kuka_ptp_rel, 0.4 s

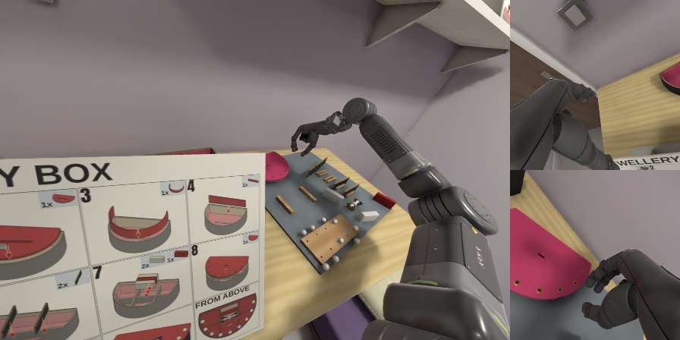R joints 137 86 -98 80 98 -71 -14, 535 -572 103, 6 1 -100, 99 13 6, 20, tips 15 29 125, 24 64 125, 7 64 126, -10 41 66, -21 39 59. L joints 150 17 -66 69 85 -115 52, 510 83 406, 0 0 -100, -100 0 0, 96, tips 15 12 123, 23 -106 124, 6 -106 125, -10 -40 67, -21 -39 60. Torso joints 95. Base. Head -38 22. Camera 230 -60 388, 57 -57 -59, -59 -78 20

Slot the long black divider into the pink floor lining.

R: PTP_REL {A1 -1.52, A2 1.55, A3 3.00, A4 -13.34, A5 5.22, A6 -4.61, A7 -17.35}
R: GRIP(20.5)
L: PTP_REL {A1 -0.03, A2 0.05, A3 0.00, A4 0.01, A5 -0.01, A6 0.02, A7 -0.03}
